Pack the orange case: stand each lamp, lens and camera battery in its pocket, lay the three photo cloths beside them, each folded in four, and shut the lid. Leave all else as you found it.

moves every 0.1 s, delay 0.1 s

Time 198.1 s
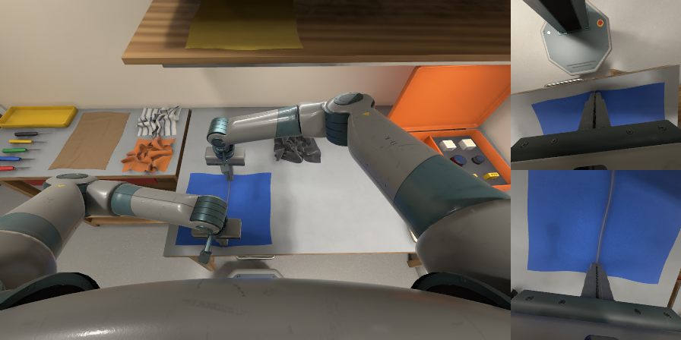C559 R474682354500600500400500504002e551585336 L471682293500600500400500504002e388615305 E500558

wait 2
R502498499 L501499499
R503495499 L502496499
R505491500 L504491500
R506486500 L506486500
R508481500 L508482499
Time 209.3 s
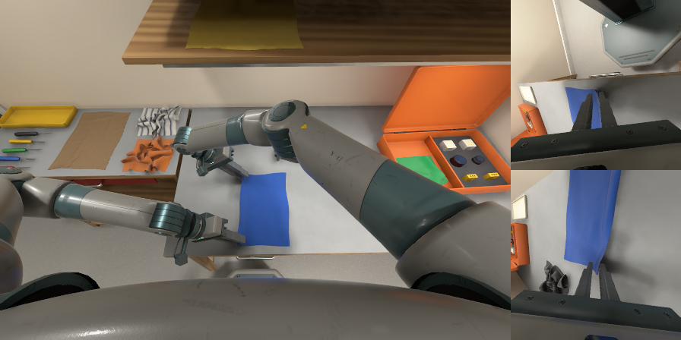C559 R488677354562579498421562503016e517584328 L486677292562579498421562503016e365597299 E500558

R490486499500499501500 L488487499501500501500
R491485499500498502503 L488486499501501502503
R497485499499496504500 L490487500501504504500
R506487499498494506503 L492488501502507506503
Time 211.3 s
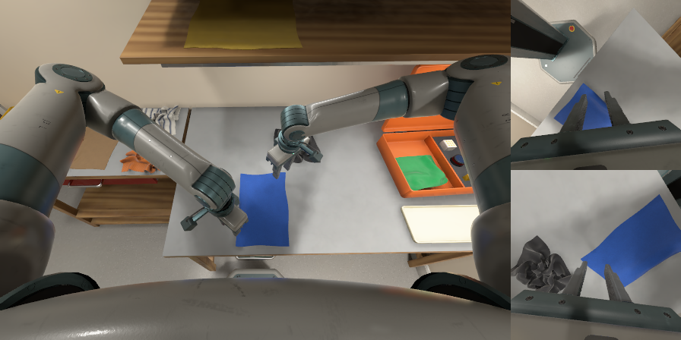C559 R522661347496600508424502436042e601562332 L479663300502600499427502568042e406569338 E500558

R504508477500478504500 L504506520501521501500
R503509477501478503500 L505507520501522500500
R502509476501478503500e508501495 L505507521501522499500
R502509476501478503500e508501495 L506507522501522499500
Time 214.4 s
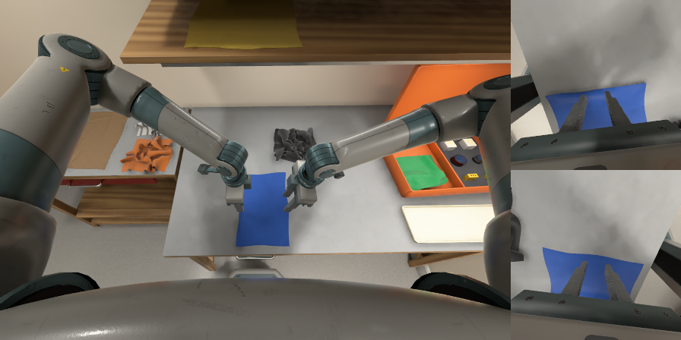C559 R525672322478598501498500400042e614566323 L485672324503600500502500600042e414558342 E500558

R499513501500498506500 L499515498500498499500
R499514501501498506500 L499515499
R499513501501498505500e505506495 L499514499500498499500
R499511500 L500512499
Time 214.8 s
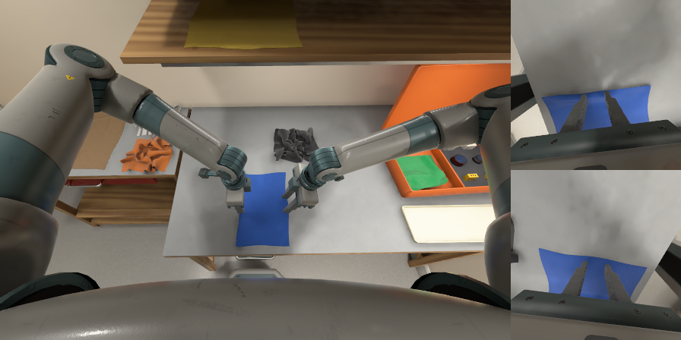C559 R525675323473596500499500400042e617570321 L485676323504600500501500600042e414562341 E500558

R499509500500499502500 L499510499
R499507499 L499508499e496514496
R499505499 L499505499e493515495
R499503499 L500503499501500500497e493515495
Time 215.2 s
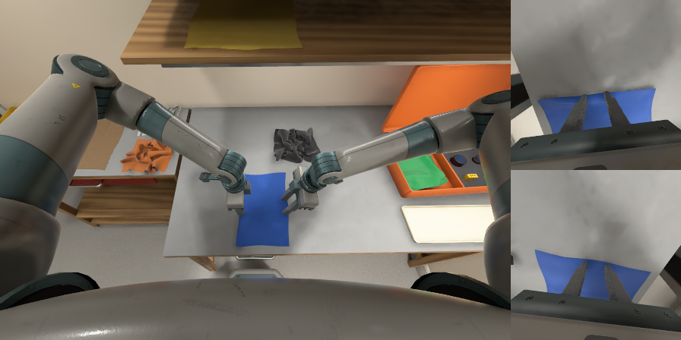C559 R524680323469595500501500400042e617572320 L485681323505600500499500600042e413567340 E500558

Le495509497
R499501499500500500497
hold
hold
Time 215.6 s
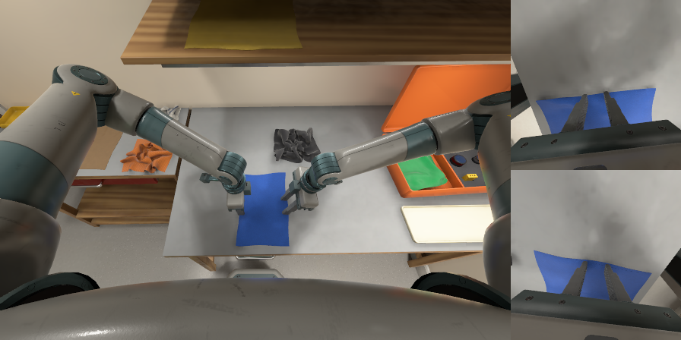C559 R524681323469595500501500400042e617572320 L485682324505600500499500600039e411570339 E500558

hold
R500501499
hold
hold
R500501499500500500494 L499501499500500500494
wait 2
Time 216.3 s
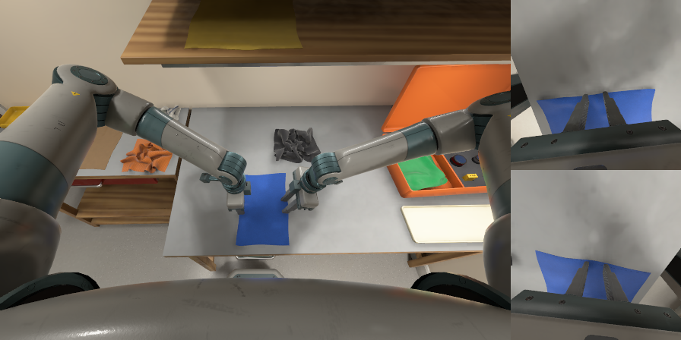C559 R524681324469595500501501400033e617572320 L485682323505600500499500600033e411570339 E500558

hold
R499501499500500500495 L500501499500500500495
hold
hold
hold
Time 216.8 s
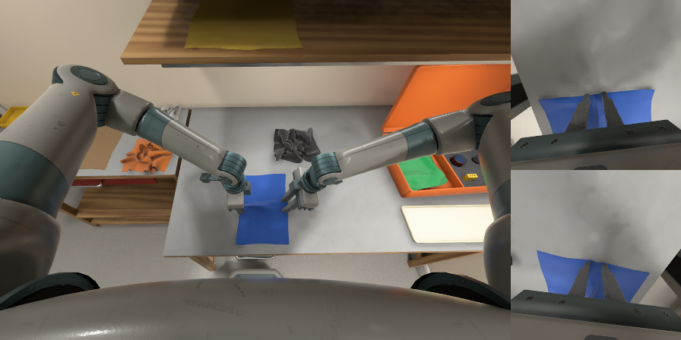C559 R524681324469595500501501400029e617572320 L485682324505600500499500600029e411570339 E500558

R500501499500500500495 L500501499500500500495
hold
hold
hold
R500501499500500500495 L499501499500500500494
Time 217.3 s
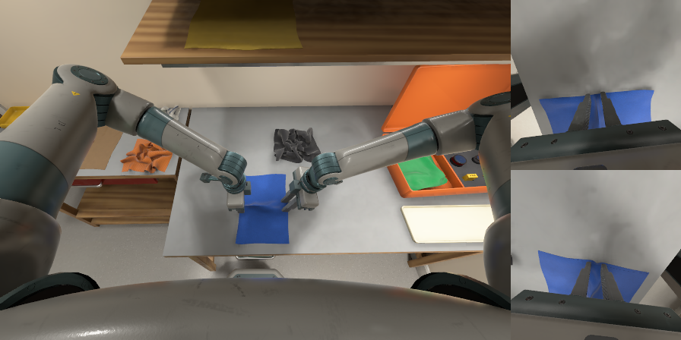C559 R524681324469595500501501400024e618572320 L485682324505600500499500600024e411570339 E500558

hold
hold
hold
R500501499500501499494 L500501500500500500495
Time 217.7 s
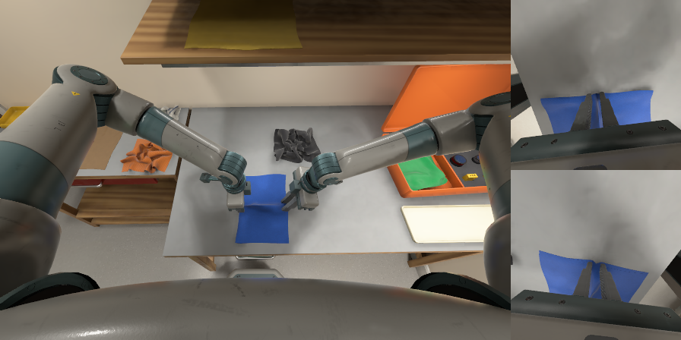C559 R524681324469595500502501400019e618572320 L485682323505600500499500600018e411570339 E500558

hold
hold
R500501498499500500500
R500501498499500500496 L499501500501501499495
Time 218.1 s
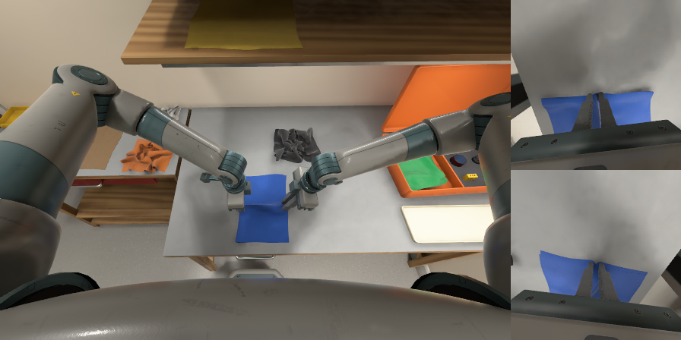C559 R524681324469595501501501400014e618573320 L485682324505600500499500600014e411570340 E500558

hold
hold
L499501499500500500500
R500501499
R500501499500500500497 L499501500500500501496
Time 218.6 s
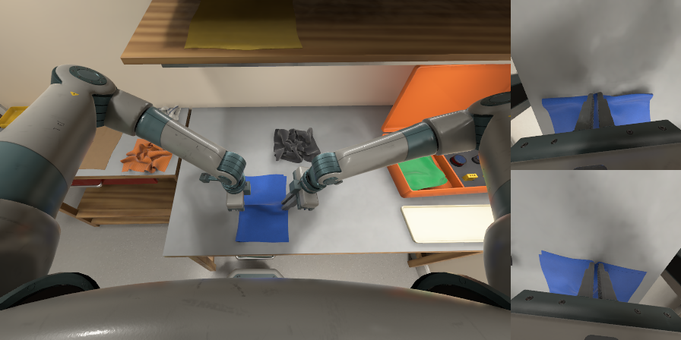C559 R524681324469595500501500400009e618572320 L485682324505600500500500600010e411570339 E500558

hold
R500501499500500500505 L499501499500500500505
hold
R500501499500500499495 L499501499500500500495
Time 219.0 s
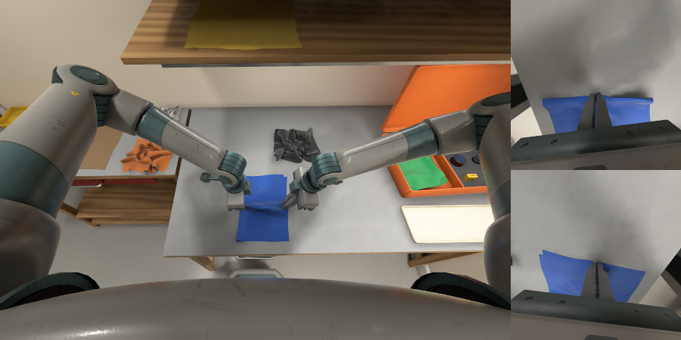C559 R524681323468595500501500400004e618572320 L485682324505600500500500600006e411570339 E500558

hold
hold
hold
hold
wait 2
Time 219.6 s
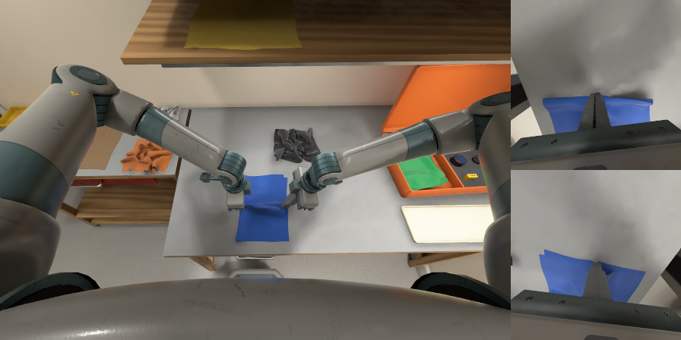C559 R524681324469595500501501400000e617572320 L485682324505600500500500600001e411570339 E500558

hold
R500501499500500500510
R500501499500500500509
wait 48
R500501499500500500508
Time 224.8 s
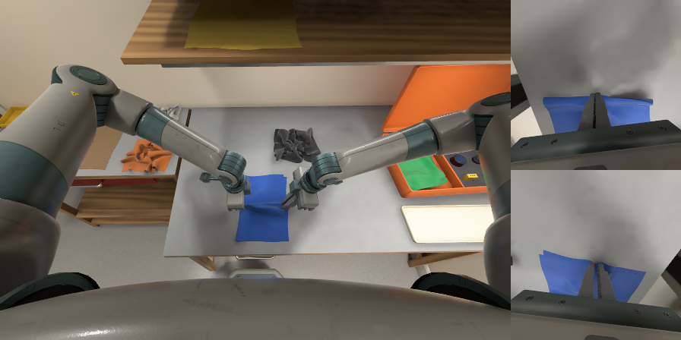C559 R524681324469595500501501400008e618572320 L485682324505600500500500600001e411570339 E500558

hold
hold
hold
R500501498500500499508
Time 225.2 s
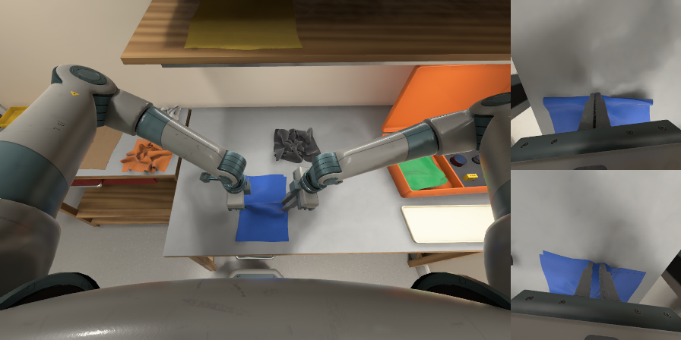C559 R524681324468595500501501400016e618573320 L485682324505600500500500600001e411570339 E500558

hold
hold
hold
R500501498499500500508
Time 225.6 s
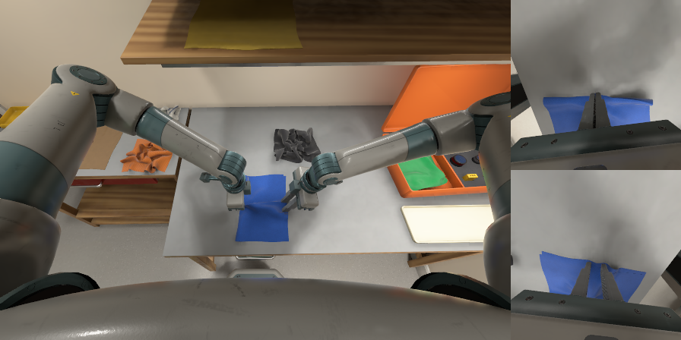C559 R524681324469595501501501400024e618573320 L485682324505600500500500600001e411570339 E500558

hold
hold
hold
R500501498500500500508
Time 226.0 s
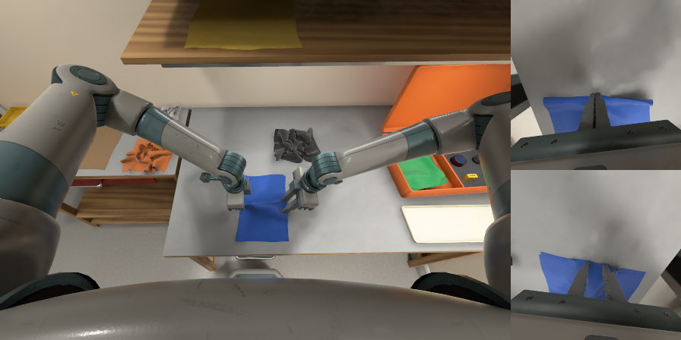C559 R524681324469595500501500400032e618572320 L485682324505600500500500600001e411570339 E500558

hold
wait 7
R500500498
R500498497
R501496496
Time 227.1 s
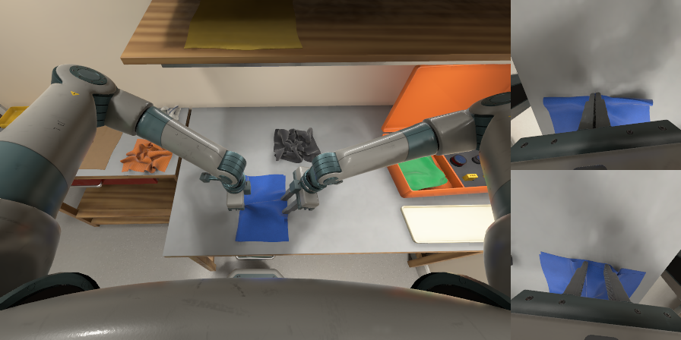C559 R524681324468595500501501400039e618572320 L485682324505600500500500600001e411570339 E500558

R501494496
R500494496
R500494497
hold
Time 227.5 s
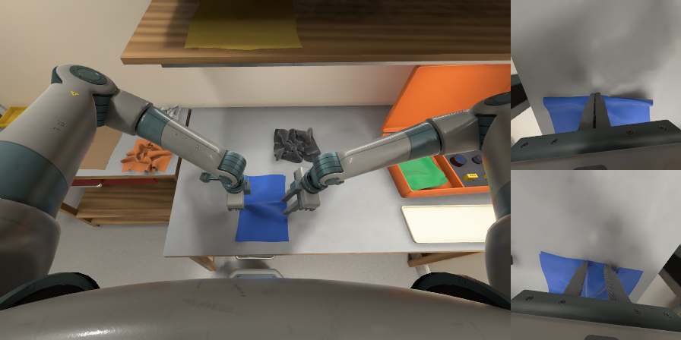C559 R525679322469595500501500400040e618572319 L485682324505600500500500600001e411570339 E500558

hold
hold
hold
R499500498500501498500
R498501498
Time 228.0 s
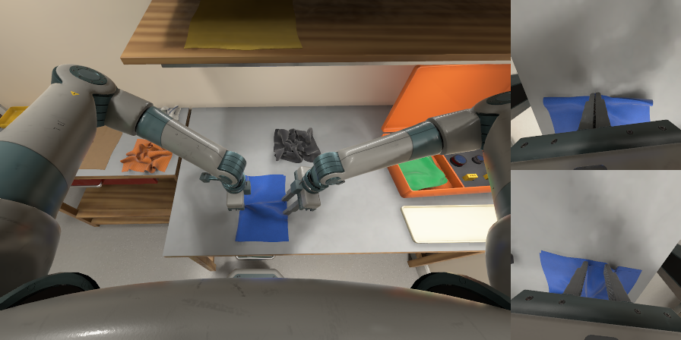C559 R525679322469595500501500400040e619571319 L485682324505600500500500600001e411570339 E500558

R497502498500501496500
R496503498500501496500
R497504498500501496500
R498505498
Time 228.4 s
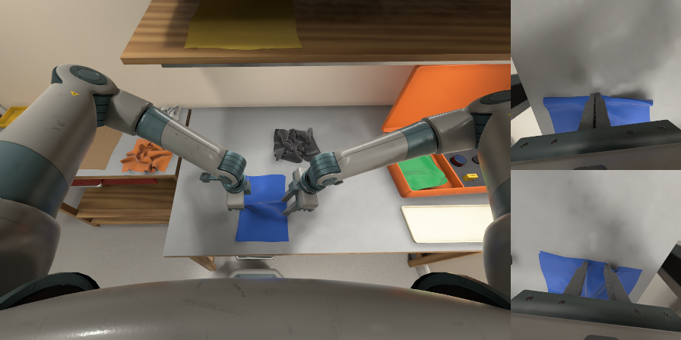C559 R524679322471596500500500400040e616572321 L485682324505600500500500600001e411570339 E500558

R499504499
R499503499
hold
hold
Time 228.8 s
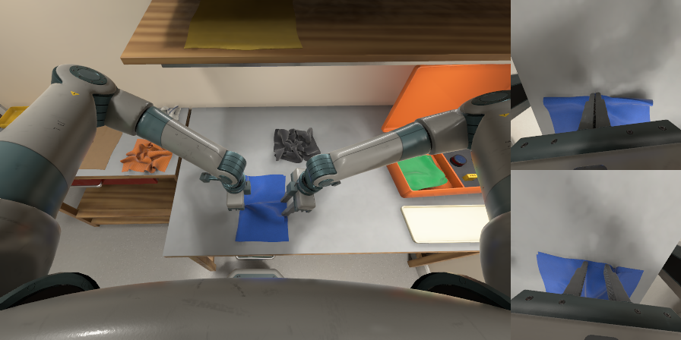C559 R524681322474597500499500400040e615573321 L485682324505600500500500600001e411570339 E500558

hold
R500499498500501501500
R500498498
R500497498501502502500
R500496497
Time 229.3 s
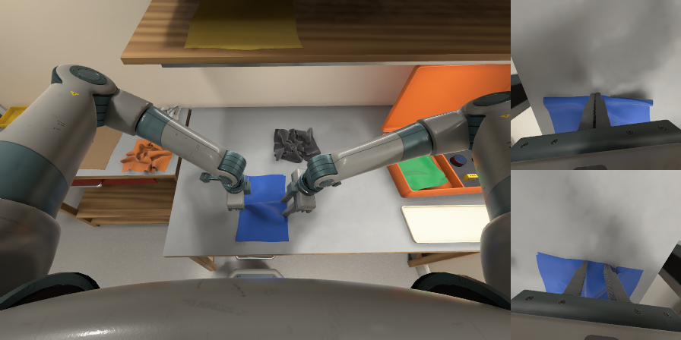C559 R524681322473596500499500400040e615574321 L485682324505600500500500600001e411570339 E500558

R501497496
R501500497500500500500
R500502498
R500503499
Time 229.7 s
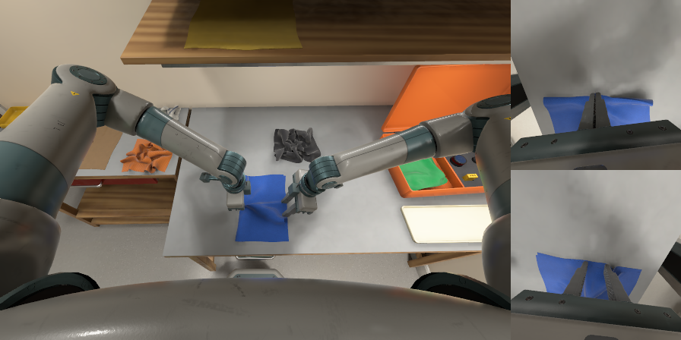C559 R524680321472596501498501400040e617574320 L485682324505600500500500600001e411570339 E500558

hold
R500501499
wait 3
R500501499500500500495
hold
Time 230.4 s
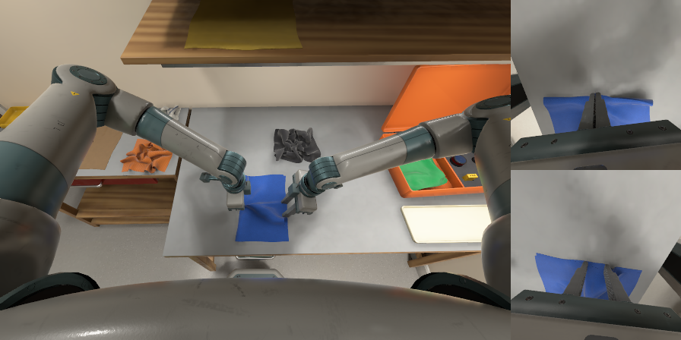C559 R524681321472596501498501400040e617574320 L485682324505600500500500600001e411570339 E500558

hold
hold
R500501500500500500495
hold
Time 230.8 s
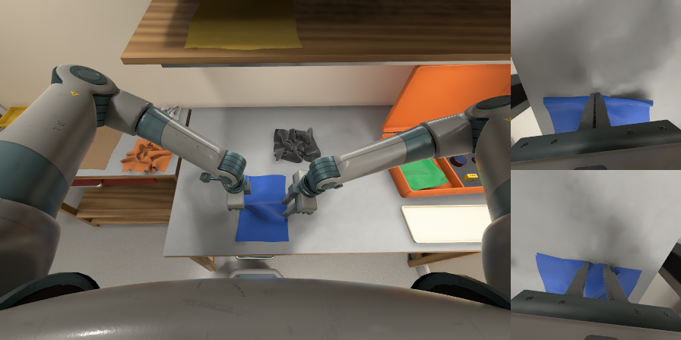C559 R524681321472596501498501400035e617574320 L485682324505600500500500600001e411570339 E500558

hold
hold
R500501499500500499493
hold
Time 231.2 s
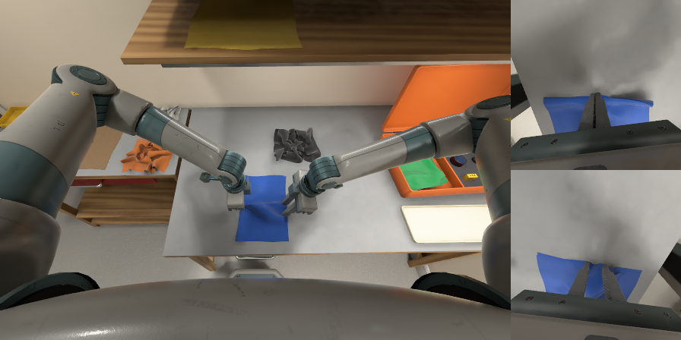C559 R524681321472596501498500400030e617574320 L485682324505600500500500600001e411570339 E500558

hold
hold
R500501499500501500496
hold
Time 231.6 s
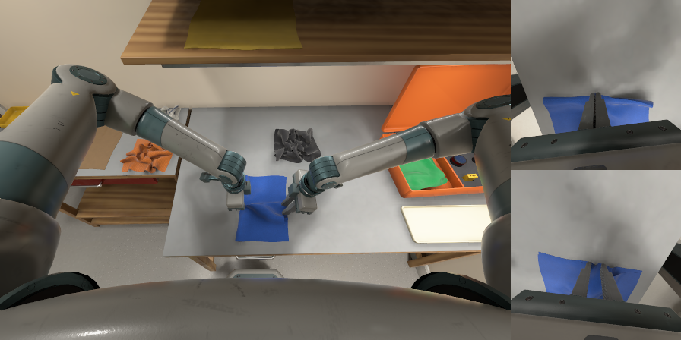C559 R524681321472596501498501400023e617574320 L485682324505600500500500600001e411570339 E500558

hold
hold
R499501498500500500494
hold
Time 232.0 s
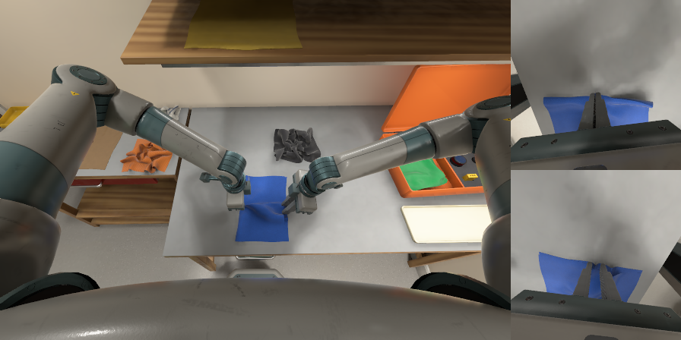C559 R524681321472596501497501400014e617575319 L485682324505600500500500600001e411570339 E500558

R500501498500500500496
hold
R500501499500500499497
hold
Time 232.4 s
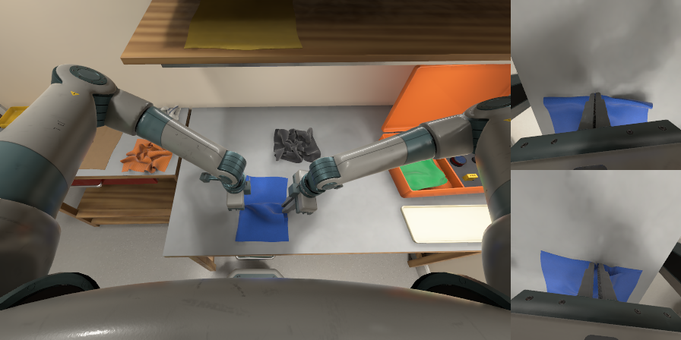C559 R524681321472596502497501400004e617575319 L485682324505600500500500600001e411570339 E500558

hold
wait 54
R500499499 L499499498
R500497499 L499497498
R500494499500500499500 L499493499500501500500
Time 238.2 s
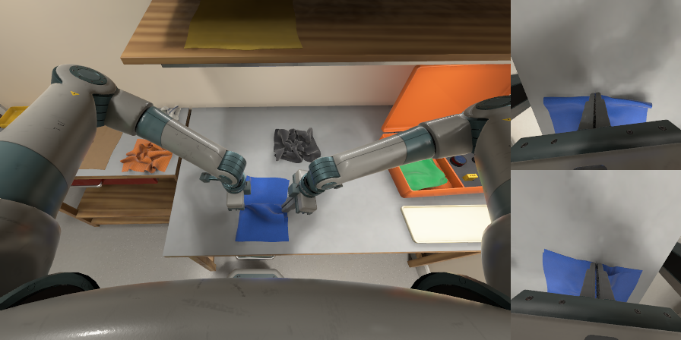C559 R524681321472596502497501400004e617575319 L485682324505600500500500600001e411570339 E500558

R500490499500501498495 L499489499500502500500
R499486499500501498500 L500485499500503500500
R499484499500501498500 L500484499500503500500
R500484499500502497500 L500483499500503500500
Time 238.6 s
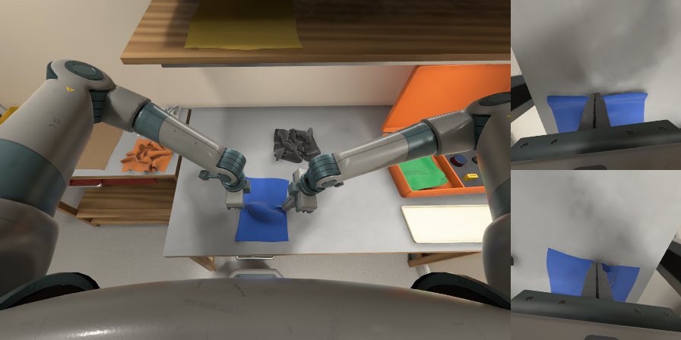C559 R525677321474597502496501400002e617573320 L485678323505600500502500600001e410568340 E500558

R500484499 L499483498500503500500
R500482499500501497500e496485507 L499481499501503500500
R501480500e496481507 L500479500
R501476501501500497500e496480507 L501476501501501501500
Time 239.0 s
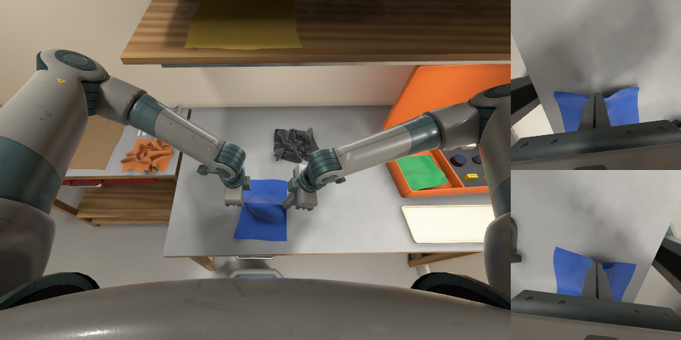C559 R525672321477597502495501400002e616569321 L485672323505600500506500600001e410563340 E500558

R502474502 L501474502502500501500
R502473503502499497500 L502472501
R502473502502499497500 L502472501502499500500
R501472503502499497500 L502472501502499500500
